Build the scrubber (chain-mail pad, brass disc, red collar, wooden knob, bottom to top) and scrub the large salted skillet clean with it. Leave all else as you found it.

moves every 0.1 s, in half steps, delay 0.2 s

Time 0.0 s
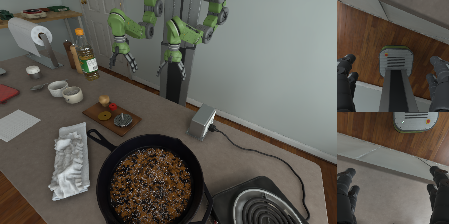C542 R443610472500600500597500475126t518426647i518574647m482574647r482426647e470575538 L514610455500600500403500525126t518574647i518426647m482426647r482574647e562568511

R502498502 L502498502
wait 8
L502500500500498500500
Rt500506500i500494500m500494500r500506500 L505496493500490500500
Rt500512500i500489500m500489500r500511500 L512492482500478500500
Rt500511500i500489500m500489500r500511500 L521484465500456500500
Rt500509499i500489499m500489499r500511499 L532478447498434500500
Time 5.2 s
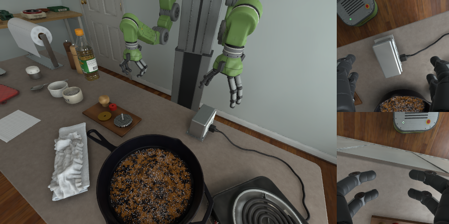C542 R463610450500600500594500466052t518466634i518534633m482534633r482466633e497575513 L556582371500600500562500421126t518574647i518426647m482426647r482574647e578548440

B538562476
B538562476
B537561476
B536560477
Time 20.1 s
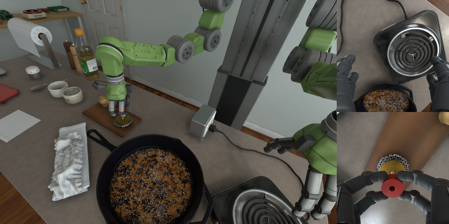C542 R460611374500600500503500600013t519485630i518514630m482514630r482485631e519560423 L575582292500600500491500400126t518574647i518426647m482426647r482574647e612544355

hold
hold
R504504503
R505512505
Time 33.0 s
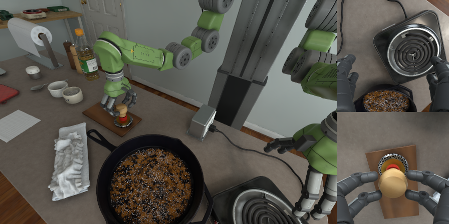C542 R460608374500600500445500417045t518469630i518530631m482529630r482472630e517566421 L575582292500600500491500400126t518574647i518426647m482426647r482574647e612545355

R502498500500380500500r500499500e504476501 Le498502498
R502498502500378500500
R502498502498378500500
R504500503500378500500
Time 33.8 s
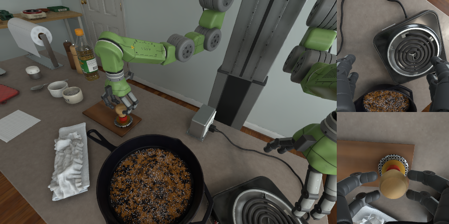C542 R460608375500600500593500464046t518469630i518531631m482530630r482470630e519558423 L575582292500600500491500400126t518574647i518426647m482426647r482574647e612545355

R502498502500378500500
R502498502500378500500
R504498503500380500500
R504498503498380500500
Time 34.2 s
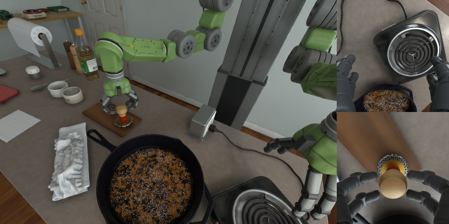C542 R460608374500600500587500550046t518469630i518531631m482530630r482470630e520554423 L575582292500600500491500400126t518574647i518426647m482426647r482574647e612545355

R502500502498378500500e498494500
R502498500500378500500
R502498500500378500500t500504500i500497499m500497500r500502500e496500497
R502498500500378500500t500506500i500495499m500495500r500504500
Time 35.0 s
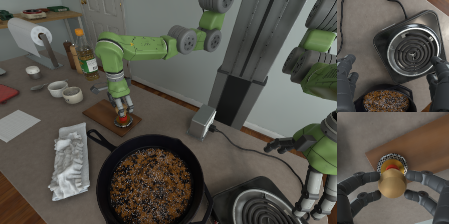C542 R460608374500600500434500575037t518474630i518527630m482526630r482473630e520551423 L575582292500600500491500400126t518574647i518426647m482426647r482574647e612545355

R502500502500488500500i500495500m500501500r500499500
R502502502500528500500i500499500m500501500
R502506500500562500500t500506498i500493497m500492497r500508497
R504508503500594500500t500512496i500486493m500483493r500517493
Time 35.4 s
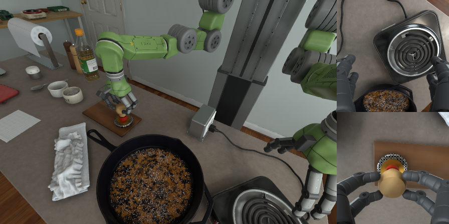C542 R460608375500600500411500545034t518473631i518522630m482524631r482475630e520550423 L575582292500600500491500400126t518574647i518426647m482426647r482574647e612545355

R504508503500612500500t500515494i500481490m500478489r500522490
R504508503500620500500
R504508501500624500500
R502508500500624500500
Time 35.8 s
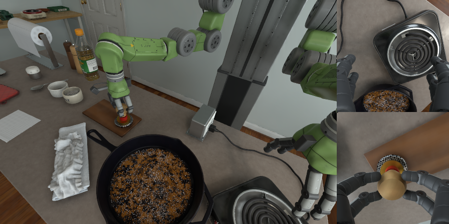C542 R460609375500600500453500588030t518475630i518521630m482524630r482474630e520553423 L575582292500600500491500400126t518574647i518426647m482426647r482574647e612545355

R502508500500624500500i500480490e498516498
R502508500500622500500
R502506500500622500500
R500506500500622500500
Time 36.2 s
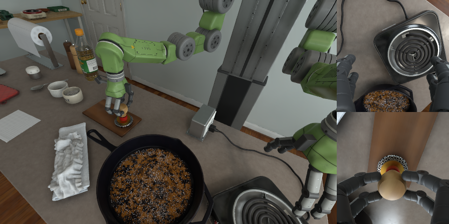C542 R460609375500600500540500592030t518475630i518521630m482524630r482475630e519557423 L576582293500600500491500400126t518574647i518426647m482426647r482574647e612545355

R500506500500624500500
R500506500500624500500
R500506502500624500500
R500506502500622500500
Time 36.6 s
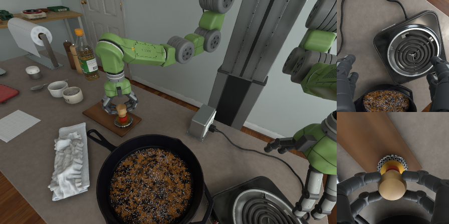C542 R460609375500600500596500526030t518475630i518521630m482524630r482474630e519562422 L576582292500600500491500400126t518574647i518426647m482426647r482574647e612545355

R500506502500624500500
R500506502500624500500
R499506504500624500500
R499506504500622500500
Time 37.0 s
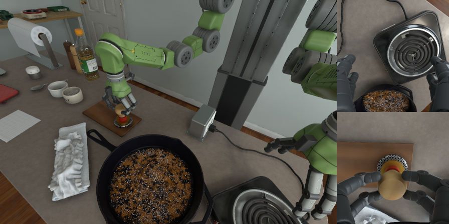C542 R460609374500600500581500441030t518475630i518521630m482524630r482475630e518566422 L576582292500600500491500400126t518574647i518426647m482426647r482574647e612545355

R501506504500622500500
R501506504500624500500e498510498
R501506504500624500500
R503506507500624500500
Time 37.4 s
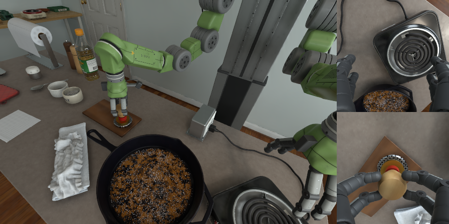C542 R460609374500600500504500400030t518475630i518521630m482524630r482475630e517570421 L575582292500600500491500400126t518574647i518426647m482426647r482574647e612545355

R503506507500622500500
R501506504500624498500
R502506502500620498500
R504506503500604500500
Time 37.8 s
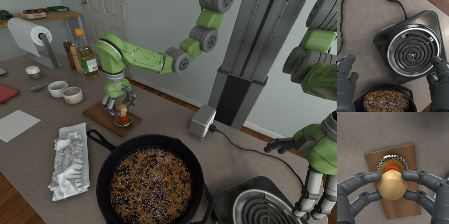C542 R460609374500600500425499434030t518475630i518521630m482524630r482475630e516573421 L575582292500600500491500400126t518574647i518426647m482426647r482574647e612545355

R504506503500582500500
R506506503500548500500
Re506482503
Re506480503
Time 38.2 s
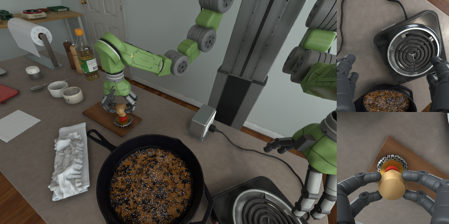C542 R460609375500600500400500504030t518475630i518521630m482524630r482475630e515575420 L575582292500600500491500400126t518574647i518426647m482426647r482574647e612545355

R506506503500500498500
hold
hold
R506500503t501510496i500485493m500483493r500517493
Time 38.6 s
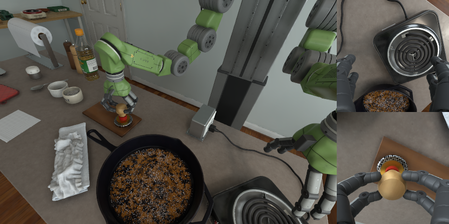C542 R460609375499600500401500512030t518475630i518521630m482524630r482475630e516575420 L575582292500600500491500400126t518574647i518426647m482426647r482574647e612545355

R506494503500494498500t500503499i500494498m500494498r500506498
R506494503500468500500t500499500i500501500m500501500r500499500
R505494505500438500500t500498500
R503494505500410500500t500497500i500502500m500502500r500498500
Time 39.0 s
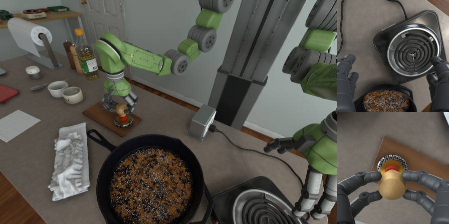C542 R460609375500600500401500510030t518476630i518521630m482523631r482475630e516574420 L575582292500600500491500400126t518574647i518426647m482426647r482574647e612545355

R504496503500392500500t500497500i500503500m500503500r500497500
R504498501500384500500t500495500i500507500m500506500r500495500
R502498500500382500500t500497500i500508500r500497500
R502500502500380500500i500506500
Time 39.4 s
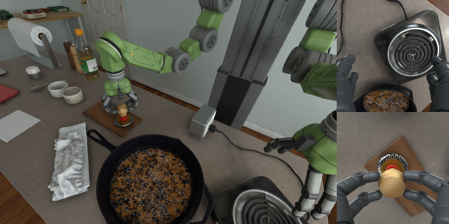C542 R460608375500600500412500452035t518473630i518524630m482526631r482473630e517572421 L575582292500600500491500400126t518574647i518426647m482426647r482574647e612545355

R502498502500380500500i500502500
R502498502500382500500
R502498500500382500500
R502500502500382500500
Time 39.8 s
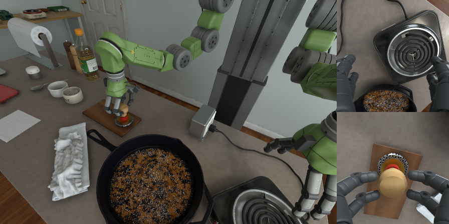C542 R460609375500600500481500402046t518470630i518531630m482531631r482470630e518568422 L575582292500600500491500400126t518574647i518426647m482426647r482574647e612545355

R502498500500380500500
R502498500500380500500
R504498503500380500500
R504498503500382500500
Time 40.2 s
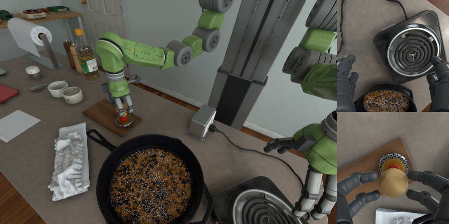C542 R460608375500600500563500422045t518470630i518531630m482531631r482470630e518565422 L575582292500600500491500400126t518574647i518426647m482426647r482574647e612545355

R502498502500382500500
R502498502500382500500
R502498500500380500500
R502498500500380500500
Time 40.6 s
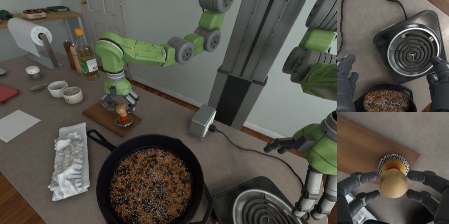C542 R460609375500600500600500498045t518470630i518531630m482531631r482470630e519561423 L575582292500600500491500400126t518574647i518426647m482426647r482574647e612545355

R502498502500380500500
R502498502500382500500
R504498503500382500500
R504498501498380500500
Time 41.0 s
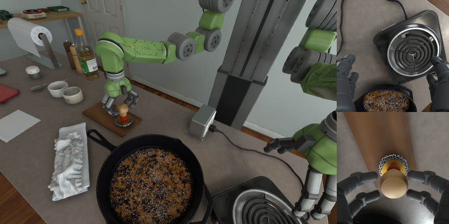C542 R460608375500600500565500576045t518470630i518531630m482531631r482470630e520557423 L575582292500600500491500400126t518574647i518426647m482426647r482574647e612545355

R502498500498380500500t500504500i500497500m500497500r500503500
R502498502500380500500t500506500i500495500m500495500r500505500
R502498502500384500500m500495500
R502498500500400500500t500503500i500495500m500495500r500505500
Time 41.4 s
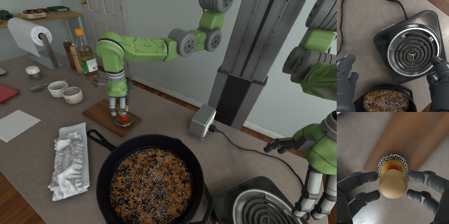C542 R460608375500600500484500599044t518470630i518530630m482530631r482470630e520553424 L575582292500600500491500400126t518574647i518426647m482426647r482574647e612545355

R502498502500422500500t500502500i500495500m500495500r500505500e498480498 Le498502498
R502498502500454500500t500497500i500495500m500495500r500500501
R502498502500488500500i500495500m500499500r500499500
R502502502500528500500t500503498i500493497m500493496r500508496
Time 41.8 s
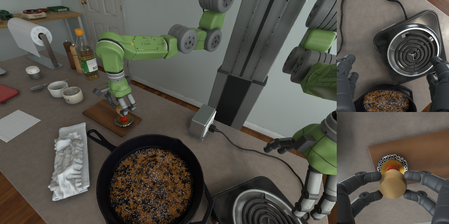C542 R460608375500600500422500563033t518476630i518524630m482524631r482475631e520549424 L575582292500600500491500400126t518574647i518426647m482426647r482574647e612545355

R502506500500562500500t500510496i500486493m500485492r500517492
R502508500500594502500t500514494i500481489m500480489r500523489
R502510500500614502500
R502512502500622500500
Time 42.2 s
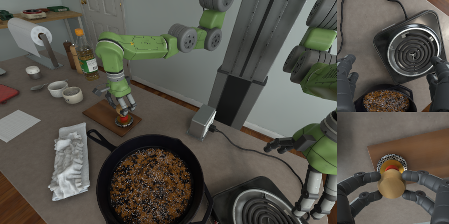C542 R460609375500600500432500573031t518475630i518522630m482523630r482474630e520550424 L575582292500600500491500400126t518574647i518426647m482426647r482574647e612545355

R502510502500624498500
R502510500500624498500
R500510500500624500500
R500510500502622500500
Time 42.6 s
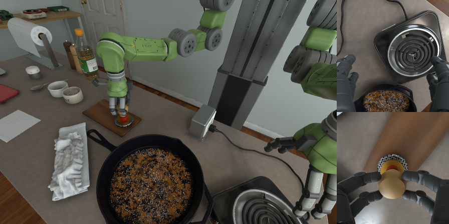C542 R460609375500600500510500599031t518475630i518522630m482523630r482475630e520554424 L576582293500600500491500400126t518574647i518426647m482426647r482574647e612545355

R502510502502622500500
R502510502500624500500e498520498
R500510502500624500500e496518497
R499510504500624498500
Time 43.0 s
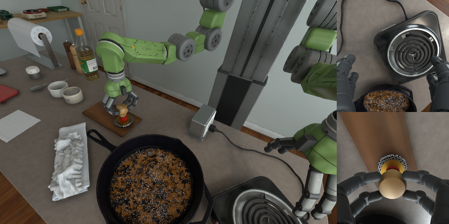C542 R461609375499600500584500555031t518475630i518522630m482523630r482475630e520559423 L576582292500600500491500400126t518574647i518426647m482426647r482574647e612545355

R499510504500624498500
R499510504500624500500
R499510504502624500500
R499510504500624498500
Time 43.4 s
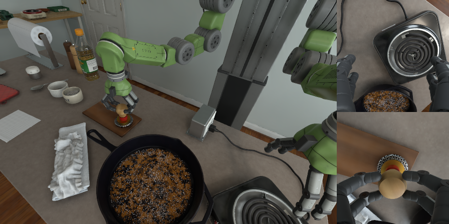C542 R461609375500600500595500469031t518475630i518522630m482523630r482475630e519563423 L576582292500600500491500400126t518574647i518426647m482426647r482574647e612545355

R499510504500624498500
R501510506500624498500
R501510506500624500500
R501510506500624500500
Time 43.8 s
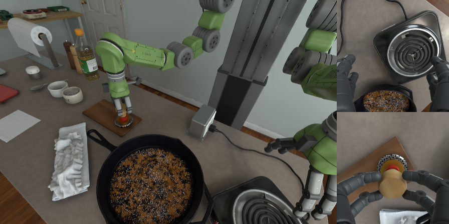C542 R461609374500600500535500406031t518475630i518522630m482523630r482475630e518567422 L576582292500600500491500400126t518574647i518426647m482426647r482574647e612545355

R501510506500624498500e496512497
R501510506500624498500e496504499
R503510507500624498500e498502500
R503510507500624500500e500508500
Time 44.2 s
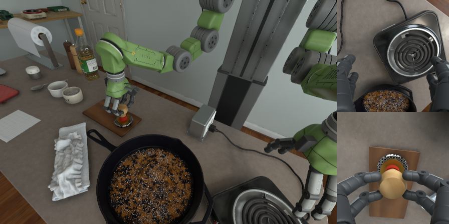C542 R460609374500600500449499414031t518475630i518522630m482523630r482475630e517570421 L576582292500600500491500400126t518574647i518426647m482426647r482574647e612545355

R503510507500620500500
R503510507500604500500
R503510505500584498500
R503508505500550498500
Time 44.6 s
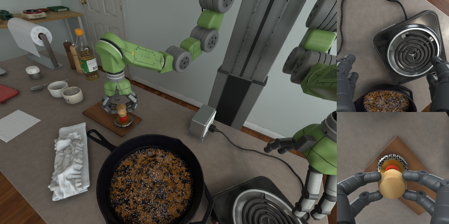C542 R460609375499600500401499485031t518475630i518522630m482523630r482475630e517571421 L575582292500600500491500400126t518574647i518426647m482426647r482574647e612545355

hold
hold
hold
R505502505t500506497i500489495m500489495r500512495
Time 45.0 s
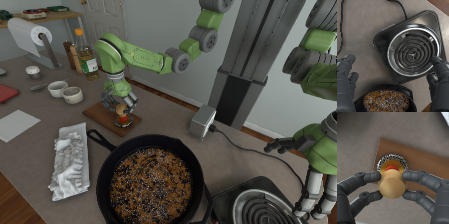C542 R460609375500600500403500525031t518475630i518522630m482523630r482475630e516572421 L575582292500600500491500400126t518574647i518426647m482426647r482574647e612545355

R505498505500496500500t500499500i500499500m500499500r500501500
R505498505500470500500i500501500m500501500r500499500
R505498505500438500500t500498500i500502500m500502500r500498500
R503498505500408500500t500497500i500503500m500503500r500498500
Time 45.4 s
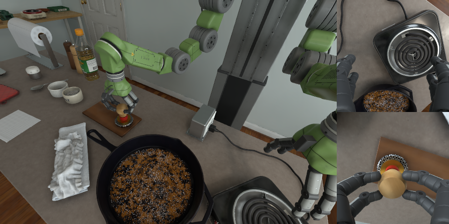C542 R460609375500600500403500524031t518475630i518522630m482523630r482475631e517572421 L575582292500600500491500400126t518574647i518426647m482426647r482574647e612545355

R504498503500388500500t500497500i500502500m500504500r500497500
R502498500500380500500t500495500i500506500m500506500r500496500
R502498500500380500500t500497501r500497500
R502498502500378500500
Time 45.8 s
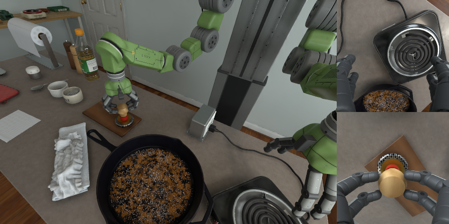C542 R461609375500600500412500453038t518471630i518526630m482526630r482472631e518570422 L575582292500600500491500400126t518574647i518426647m482426647r482574647e612545355

R502498502500378500500
R502498502500378500500t500501500
R502498502500378500500
R502500502500378498500
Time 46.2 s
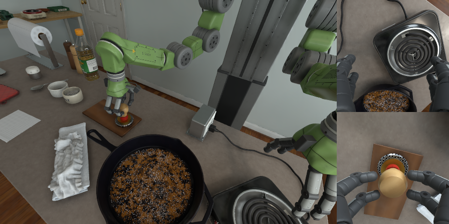C542 R461609375500600500481500402045t518469631i518530631m482530630r482470631e519567422 L575582292500600500491500400126t518574647i518426647m482426647r482574647e612545355

R502498500500378500500
R502498500500378500500
R504498501500378500500
R502498502500378500500
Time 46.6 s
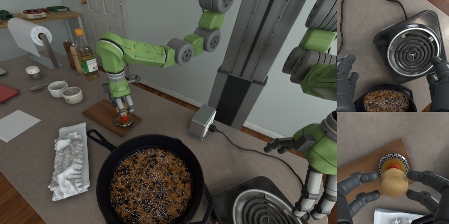C542 R461609375500600500565500424045t518470631i518530631m482531630r482470631e519563423 L575582292500600500491500400126t518574647i518426647m482426647r482574647e612545355

R502498502500378500500
R502498502500378500500
R502498502500378500500
R502498500500378500500
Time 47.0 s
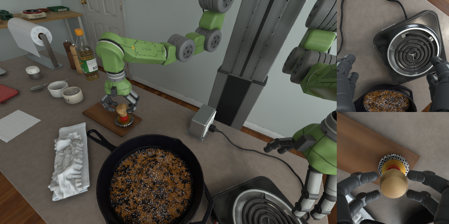C542 R461609375500600500600500504045t518470631i518530631m482531630r482470631e520559423 L575582292500600500491500400126t518574647i518426647m482426647r482574647e612545355

R502498500500378500500
R504498501498378500500
R504498503498378500500
R502498502500378500500
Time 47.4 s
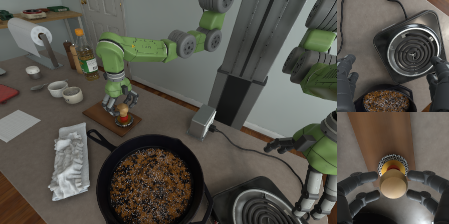C542 R461609375500600500560500580045t518470631i518530630m482531630r482470631e520555424 L575582292500600500491500400126t518574647i518426647m482426647r482574647e612545355

R502500502500378500500t500504500i500497500m500497500r500503500
R502498502500378500500t500506500i500495500m500495500r500505500e498500498 Le498498498
R502498502500382500500r500505500
R502500502500398500500i500495500m500495500r500505500
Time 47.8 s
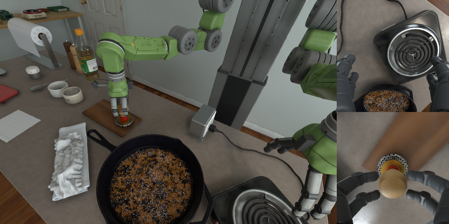C542 R461609375500600500474500597042t518472631i518529631m482529630r482471631e521551424 L575582292500600500491500400126t518574647i518426647m482426647r482574647e612545355

R502498500500420500500t500497500i500495500m500495500r500505500
R502498502500454500500i500495500m500495500r500500499
R502498502498488500500t500500499i500497499m500497499r500503498e498490498
R502500502498528500500t500508497i500489495m500490495r500511495
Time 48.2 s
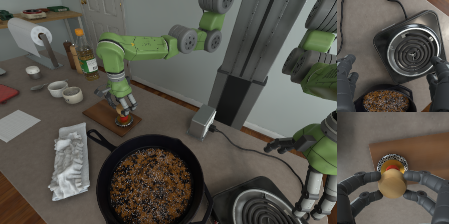C542 R461609375500600500419500559035t518474631i518524631m482524631r482476631e521550424 L575582292500600500491500400126t518574647i518426647m482426647r482574647e612545355

R504504501500562500500t500511496i500486493m500487493r500516493
R502508500502592500500i500485492m500486493r500517493
R502510502500612500500t500511496i500482491m500484492r500518492
R502510502500622500500t500513495i500480490m500482491r500520491
